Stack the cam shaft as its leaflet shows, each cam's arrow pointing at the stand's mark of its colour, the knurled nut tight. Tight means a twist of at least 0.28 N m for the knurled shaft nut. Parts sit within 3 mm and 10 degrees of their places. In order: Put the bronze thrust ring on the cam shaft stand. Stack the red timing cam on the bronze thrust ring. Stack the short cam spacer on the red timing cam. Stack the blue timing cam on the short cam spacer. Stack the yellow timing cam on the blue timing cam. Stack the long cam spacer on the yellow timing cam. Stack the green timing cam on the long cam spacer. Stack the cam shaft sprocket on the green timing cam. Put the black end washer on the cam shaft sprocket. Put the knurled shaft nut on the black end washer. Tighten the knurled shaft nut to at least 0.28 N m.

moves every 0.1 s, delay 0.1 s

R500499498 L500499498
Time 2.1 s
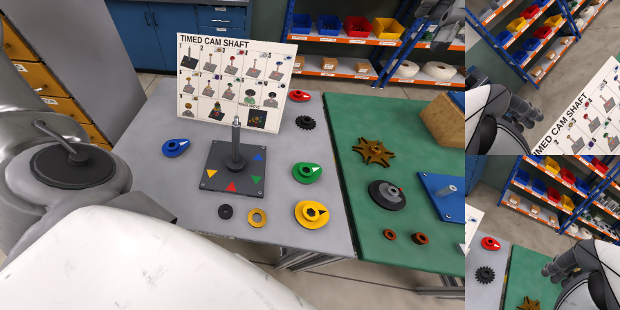C553 R565521319500600500554500584104t509490633i525612635m507613635r489613631e620487247 L465519388500600500445500416104t509510633i525388635m506387635r489387631e389524338 E532553

Ri499500500m500498500
Ri497500500m499479498r500489501
Ri494500500m498453484r499455493
Ri493500499m500442458r499437468
Rm501459454r500447443
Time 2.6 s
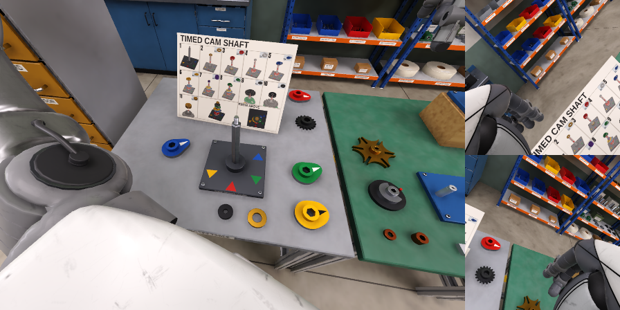C553 R565521319500600500554500584088t509490633i520612635m505576626r488581629e620487247 L465519388500600500445500416104t509510633i525388635m506387635r489387631e389524338 E532553

Rm502483467r501476450
Rr501495477
Rm500499493r501499493
Rr500500497
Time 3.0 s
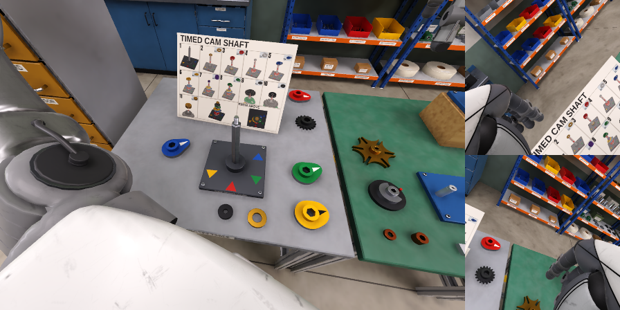C553 R565521319500600500555500584073t509490633i517612634m507547584r489543575e620487247 L465519388500600500445500416104t509510633i525388635m506387635r489387631e389524338 E532553

Rm500500497
R498506496501498501500t501505501i500491502
R492516493502494503500t501509501i499488502
R485529488503490505500t502511500i500486501
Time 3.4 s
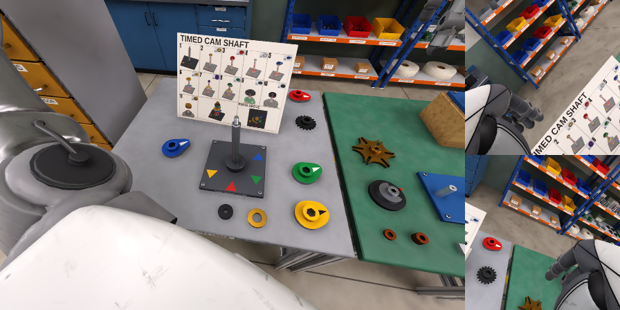C553 R564523319499600501553500585068t509493634i517607635m507547581r489543572e621488247 L465519388500600500445500416104t509510633i525388635m506387635r489387631e389524338 E532553

R480539484503486507500t502510500i500488498
R477545482503484508500t502509499i500493498
R475547482503483509500t501505500
R474548482502483510500t501505498i500499499
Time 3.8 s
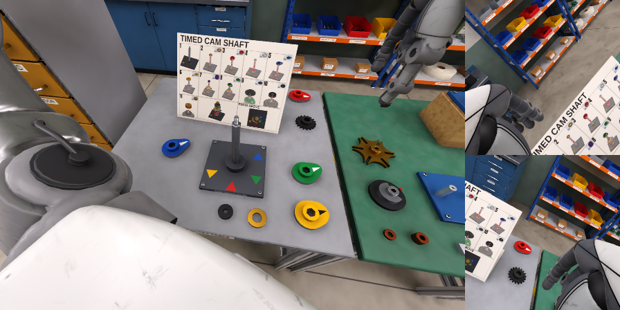C553 R555540313490599504535500594047t511506634i516593634m507547581r489543572e627497247 L465519388500600500445500416104t509510633i525388635m506387635r489387631e389524339 E532553

R474549482502482510500t500504501i500495499m500500499r500501499e517537503
R475549483501482510500t500501499i500499499e516539504
R476549483501483510500t500500499i500501500
R477550483500483511500t500500498r500500501
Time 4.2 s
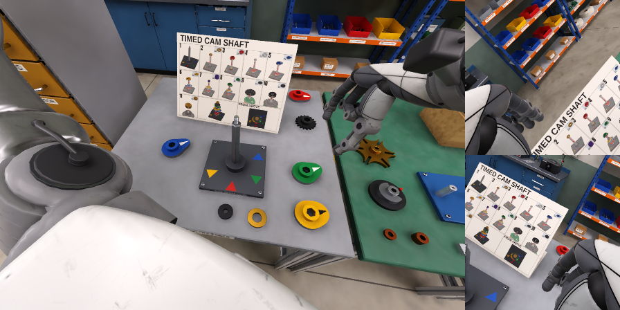C553 R545557308478597503513500599042t512510634i516590633m507547580r489544571e634511248 L465518388500600500445500416104t509510633i525388635m506387635r489387631e389524339 E532553

R477551484500483511500m500500501
R479552486499483510500
R480553487499482510500
R481553488498483510500e506558499
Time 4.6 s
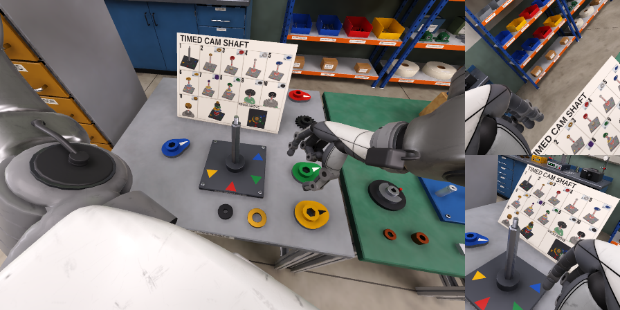C553 R533581301463593494485500599043t512510632i516592633m507547581r489544572e638532252 L465518388500600500445500416104t509510633i525388635m506387635r489387631e389524338 E532553

R482554488497483510500e503555497
R484555490497483509500
R486556492497483509500
R489549494497486508500
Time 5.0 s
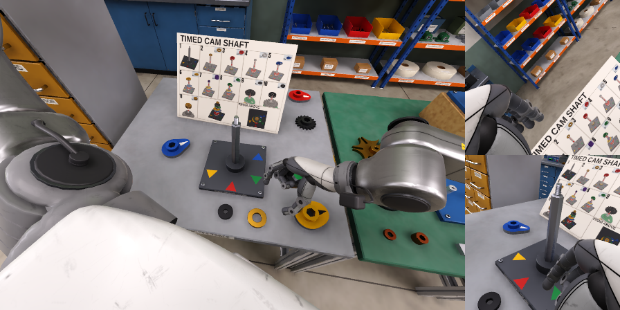C553 R526601297455588482464501593043t512510632i516592633m507547581r489544572e639555251 L465519388500600500446500416104t509510633i525388635m506387635r489387631e389524338 E532553

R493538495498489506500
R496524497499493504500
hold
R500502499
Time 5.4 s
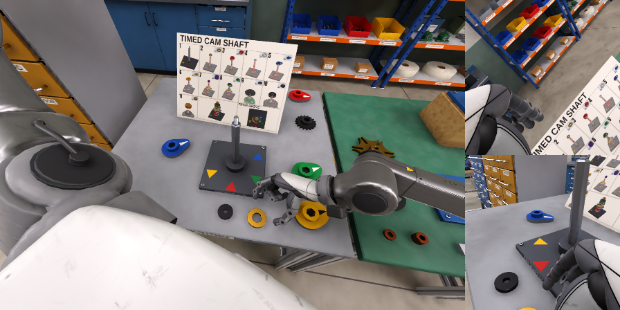C553 R522618295452583471448500585043t512510632i516592633m507547581r489544572e637570250 L465519388500600500445500416104t509510633i525388635m506387635r489387631e389524338 E532553

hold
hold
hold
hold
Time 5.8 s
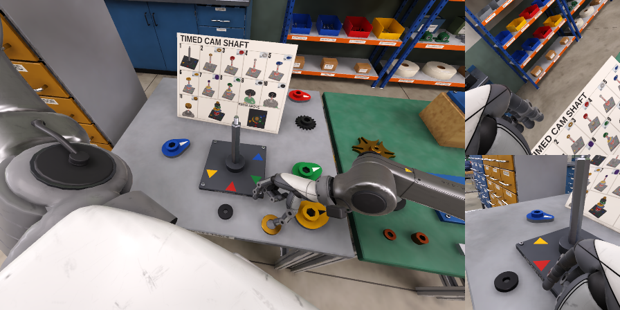C553 R522618295451582471448499585043t512510632i516592633m507547581r489544572e637571249 L465519388500600500445500416104t509510633i525388635m506387635r489387631e389524338 E532553

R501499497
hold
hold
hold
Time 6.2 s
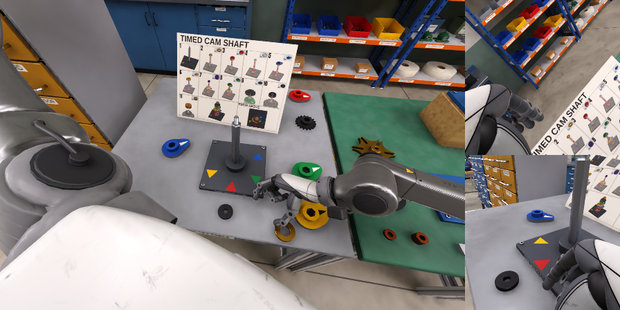C553 R523618294451582471448499586043t512510632i516592633m507547581r489544572e638571249 L465519388500600500445500416104t509510633i525388635m506387635r489387631e389524338 E532553

R510497494500501499500
R522496488500502499500
R534495482500504500500
R539495479499504500500
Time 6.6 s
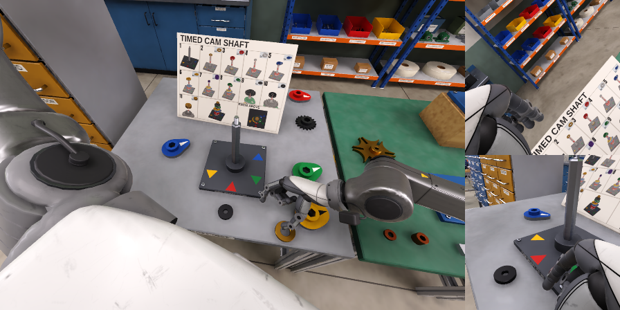C553 R529617291452583472450500587043t512510632i516592633m507547581r489544572e640569244 L465519388500600500445500416104t509510633i525388635m506387635r489387631e389524338 E532553

R533501482499504500500e515489458
R521506488e508496472
R510506495500501500500
hold
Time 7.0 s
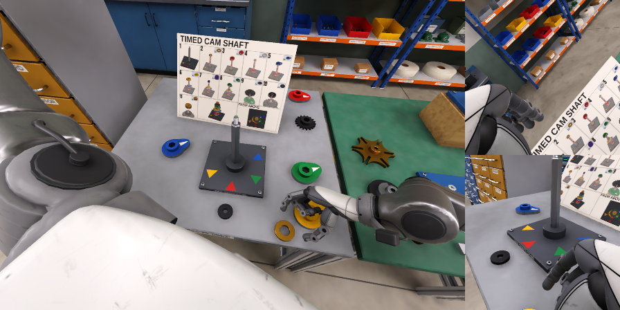C553 R540618286450583474454500589043t512510632i516592633m507547581r489544572e646565227 L465519388500600500446500416104t509510633i525388635m506387635r489387631e389524339 E532553

R500500499
hold
hold
hold
R493505495
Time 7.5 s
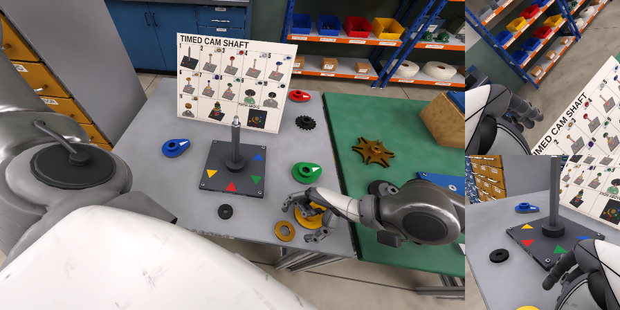C553 R540618285450583474455500589043t512510632i516592633m507547581r489544572e646565226 L465519388500600500445500416104t509510633i525388635m506387635r489387631e389524338 E532553

R487510491
R486514491
R490515494500500501500
R495515496
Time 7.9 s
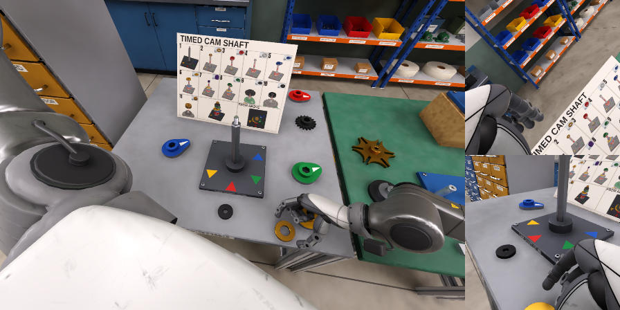C553 R536623283450583474454500589043t512510632i516592633m507547581r489544572e645568228 L465519388500600500446500416104t509510633i525388635m506387635r489387631e389524338 E532553

R499512497500500500500
R500507498
hold
hold
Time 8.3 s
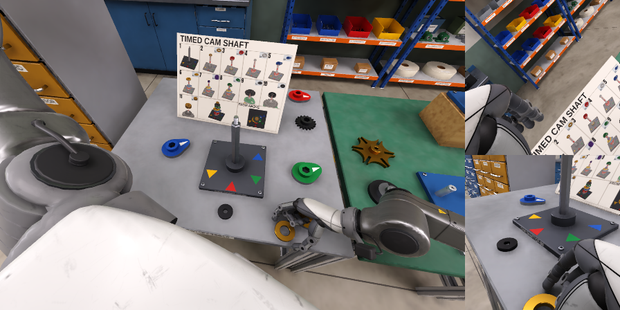C553 R535627282450582474454500589043t512510632i516592633m507547581r489544572e644572228 L465519388500600500445500416104t509510633i525388635m506387635r489387631e389524338 E532553

hold
R500501499t501503496i500497496
R499502499t501504495i500495495
R499503499t501504496i500495495
R500504500501500500500t500500502i500495495
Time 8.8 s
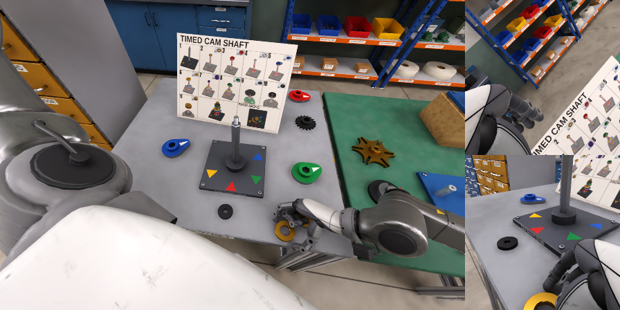C553 R535628282450582474454501589041t512510629i517588630m507547581r489544572e644573228 L465519388500600500445500416104t509510633i525388635m506387635r489387631e389524338 E532553

R500504500i500496495
R501505500t500503501i500500501
Rt501510498i500496502m500500498r500500498
Rt501519496i501489500m500500496r500500497
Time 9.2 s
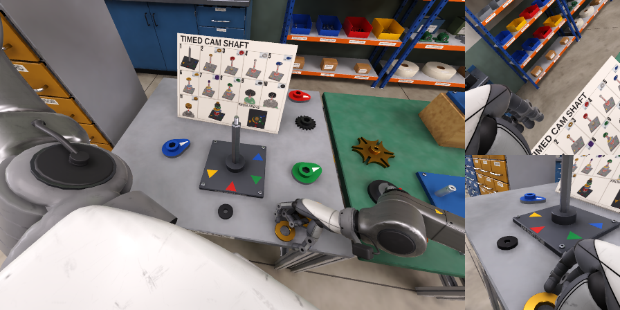C553 R535628282450582473455501589039t513511629i516585626m507547581r489544572e644573228 L465519389500600500446500416104t509510633i525388635m506387635r489387631e389524339 E532553

R500505500t502527494i502479495r500500497
Rt502527495m500500497r500500497
Rt503528493i503483491m500500497r500500497
R499503503t504530489m500500497r500500497
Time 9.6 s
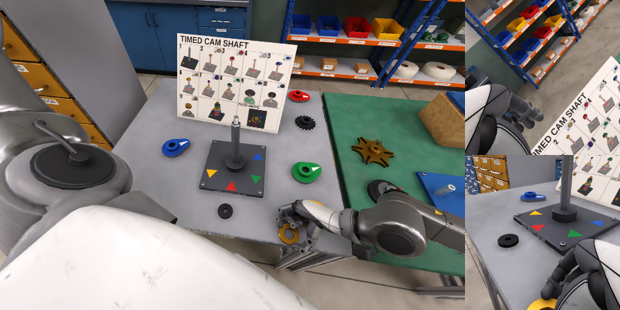C553 R535629282450582473455502589030t513513627i518571624m507547576r489544568e644573229 L465519389500600500445500416104t509510633i525388635m506387635r489387631e389524339 E532553

R500498503t504531489i503488493m500500497r500501497
R500490503t504531490m500500497r500501497
R500475504t504531491i502490495m500500497r500501497
R499463505501501500500t502521494i501493498m500500497r500501497
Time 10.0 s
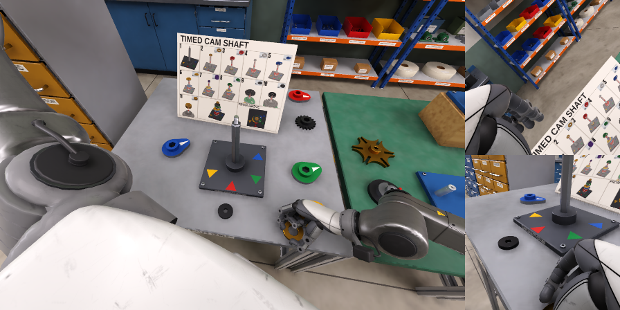C553 R535628282449582474455500589016t515523623i520565620m507547573r489545564e644573228 L465518389500600500445500416104t509510633i525388635m506387635r489387631e389524339 E532553

R495455507500503500500t500511499i501492499m500500497r500501497e504471513
R493452510500505500500t498491506i498508507m500500510r501498509
R495467508500504500500t498492505i498506506
Rt499497503i498502504
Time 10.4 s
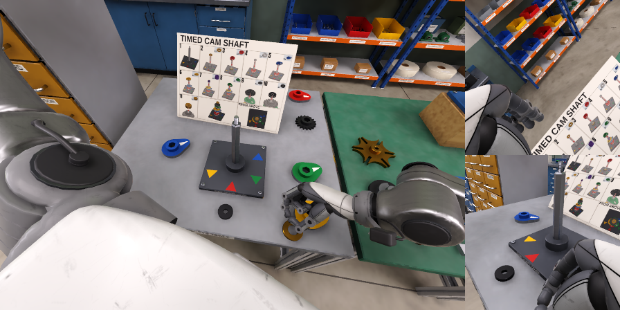C553 R533608286449583477460500592000t518540620i520561622m507546575r489544566e645562233 L465519388500600500446500416104t509510633i525388635m506387635r489387631e389524338 E532553

Rt500503501i500496501
R501499499i501495500
R500499499t501504501i501495500
Rt501505500i501495499
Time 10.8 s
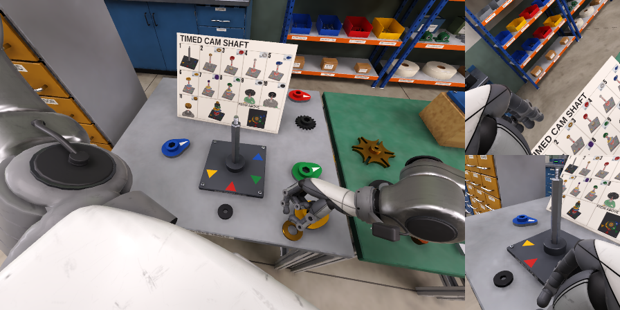C553 R533607287448582477460500592000t518540622i520560624m507547580r490543571e645560234 L465519388500600500445500416104t509510633i525388635m506387635r489387631e389524339 E532553

Rt501505500i500496500 B499494502
Rt501506498i501494497m500500499r500500499 B497481506
Rt501512495i502488493m500500496r500500497 B495466510
Rt501506497i501493496 B493454513
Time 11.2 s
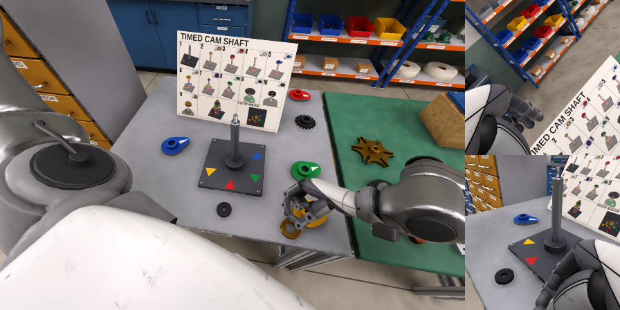C553 R534607286449583477460501592000t519544623i520556624m507547580r490543571e646560233 L465519388500600499445500416104t509510633i525388635m506387635r489387631e390524339 E532553

Rt500503499i500497499m500500497r500500497 B492450514
Rt500502499m500500497r500500497 B492453514
Ri501498499m500500497 B494464511
Rm500500497r499501498 B497480506
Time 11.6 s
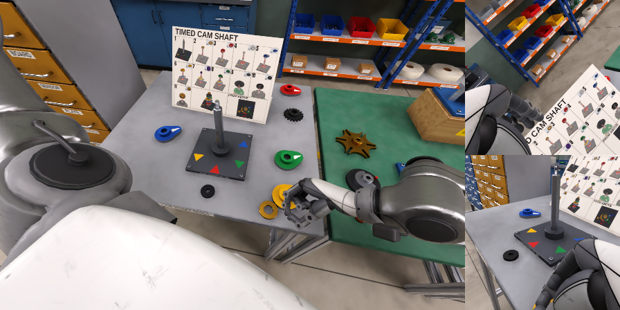C553 R533607287448582478460500592000t519544622i520556624m507547575r490543567e643560235 L465518388500600500445500416104t509510633i525388635m506387635r489387631e387524342 E532553

hold
Rt500502499
hold
hold
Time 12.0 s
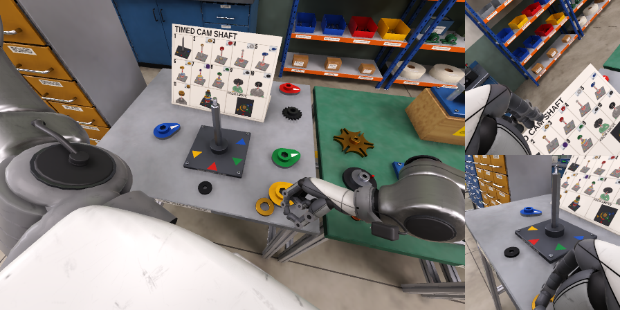C553 R533607287448582477460500592000t519544622i520556624m507547573r489544565e645560234 L465519389500600500446500416104t509510633i525388635m506387635r489387631e389524338 E532553

Rm500500501
hold
hold
hold
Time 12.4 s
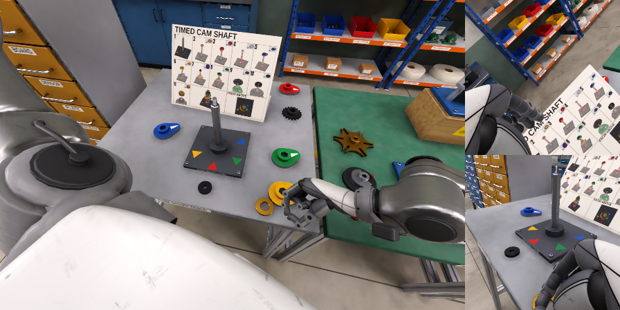C553 R533607287448582477460500592000t518543622i520556624m507547574r489544565e645560234 L465518388500600500445500416104t509510633i525388635m506387635r489387631e389524339 E532553

hold
hold
R497503508500498500500t500501499i500499499
R494507520500495500500t498492504i498508504m500500502r500500502
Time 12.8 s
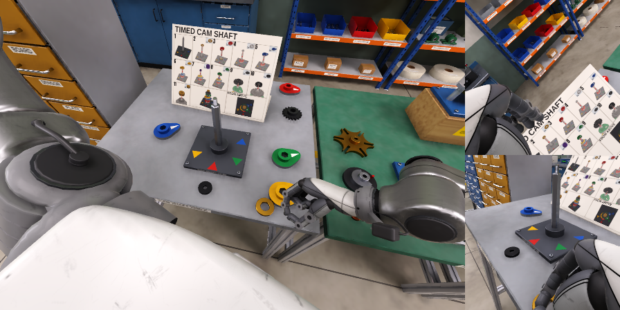C553 R533607287448582477460500592000t518543622i520556624m507547574r489544565e645560234 L465519388500600500445500416104t509510633i525388635m506387635r489387631e389524339 E532553

R491513532500492500500t496479508i497524507m500499504r500499504
R490518536501491500500t494470508i496532507m500499504r500499506
R491519527501492500500t496479505i498527505m500499504
R495516515501494500500t498486502i499515502m500501503
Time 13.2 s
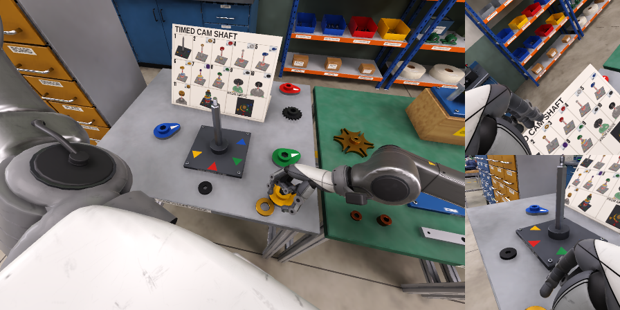C553 R529613300451582471450501586029t514520630i517584631m507546578r489543570e640567245 L465519388500600500446500416104t509510633i525388635m506387635r489387631e389524338 E532553

R498509505t499492500
hold
Rt500497499
hold
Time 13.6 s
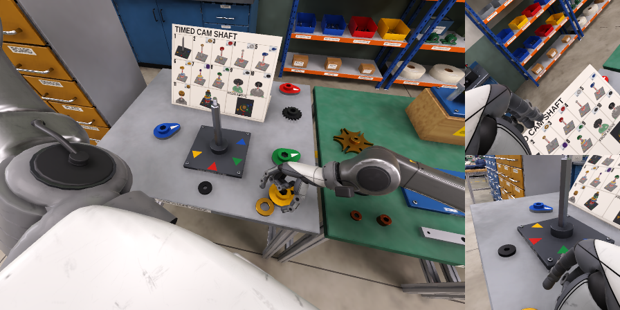C553 R528617303453583470446500584044t512509631i516593633m507547580r489543571e637571249 L465518388500600500445500416104t509510633i525388635m506387635r489387631e389524338 E532553

Ri500499500
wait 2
R494506495
R489513491
R489517490500500501500
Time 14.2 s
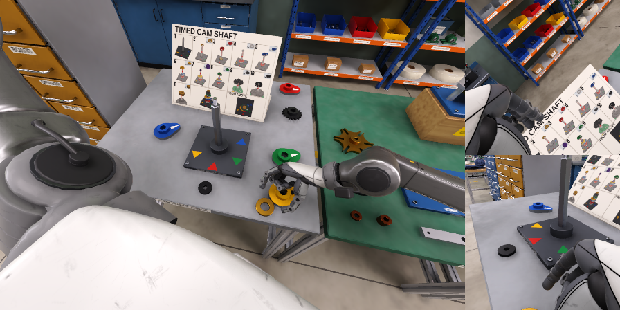C553 R528618302453583470446500584044t512509631i516592633m507547580r489543571e637572249 L465519388500600500445500416104t509510633i525388635m506387635r489387631e389524338 E532553

R492517493
R496516495
R498512497
R500507499
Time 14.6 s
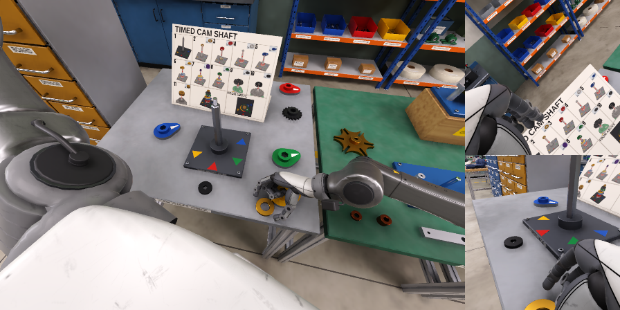C553 R524625300452582470446500584044t512509631i516592633m507547580r489543571e636577249 L465519388500600500445500416104t509510633i525388635m506387635r489387631e389524338 E532553

hold
R501502499r501500501
Rr501500502
R501502499t501503498i500498498
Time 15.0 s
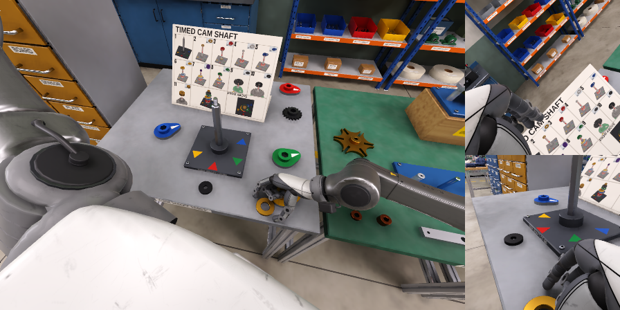C553 R524626300452583470446499584044t512509631i516592633m507547580r489543570e636578249 L465519388500600500445500416104t509510633i525388635m506387635r489387631e389524339 E532553

R501504498498500501500t502506495i500495495
R502505498i500495495
R502507498t501505495i500495495r499500502
R502509498t501504496i500495495
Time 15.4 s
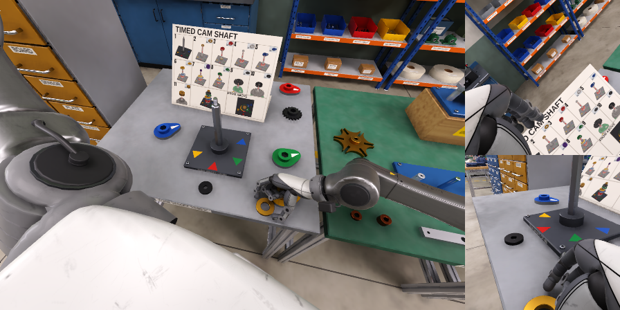C553 R524627300453583470446500584036t513515627i516587628m507547580r490543570e635578250 L465519388500600500445500416104t509510633i525388635m506387635r489387631e389524339 E532553

R502510498498501501500i500495497
R502511498i500496498r500500503
Rt500501499i500496500
Rt500502500i500495500
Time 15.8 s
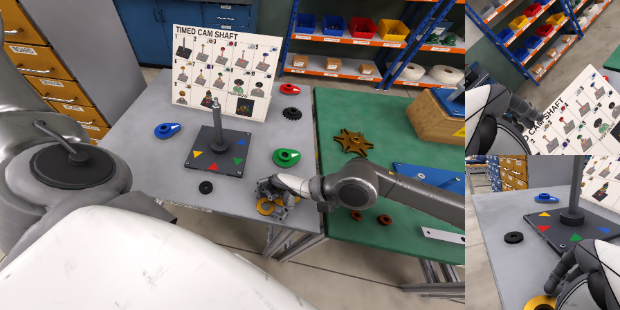C553 R524627300454584471446500584030t514518623i517581624m507547580r489543567e635577251 L465519389500600500445500416104t509510633i525388635m506387635r489387631e390524339 E532553

Rt501503500i501495500
Rt501504500i500499500
Rt500499500i500499499
R503508497t500506499i501491497m500500498r499500504
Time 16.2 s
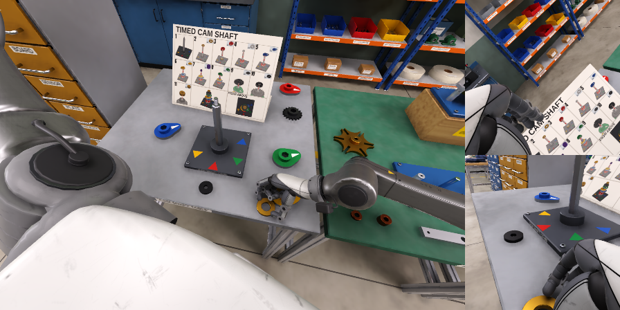C553 R524628300455584471446500584026t515520623i517578624m507547580r490543566e635577251 L465519389500600500445500416104t509510633i525388635m506387635r489387631e390525339 E532553

R503504497t501514497i503484494m500500496r499501501e501506494
R503496497t501520495i503480492r499501498
R501482499t501518495i502485495m500500497r500501497
R499466501498502503500t501514496i502488497m500500497
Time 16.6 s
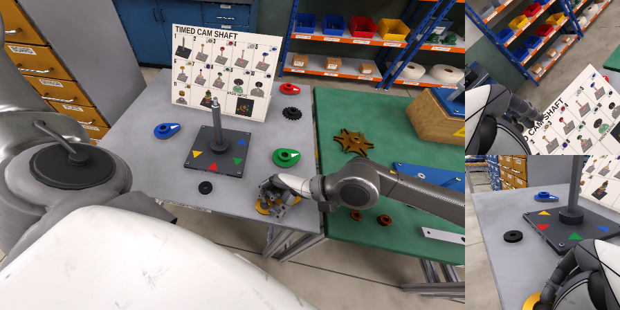C553 R524626299454583470446501584002t517535619i520560617m507547577r489544566e635576250 L465519388500600500445500416104t509510633i525388635m506387635r489387631e389524339 E532553

R498471501499502502500t500510498i501491499m500500497r500501497
R498487499t500509499i501492499m500500497r500501497
Rt498494505i498507507m500500506r500498508
Rt499497504i499504506
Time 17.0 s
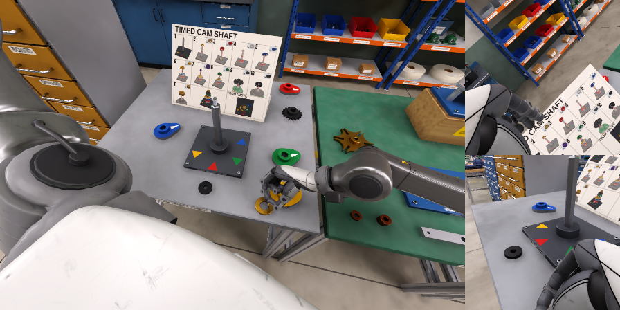C553 R524617300452582470448501585000t519542619i521554619m507547573r489546562e636571251 L465519388500600500446500416104t509510633i525388635m506387635r489387631e389524338 E532553

Rt500500502i499501504
R500499499t500504501
R505493498500501500500t501505500i500497500
R512483497500502500500t501505500
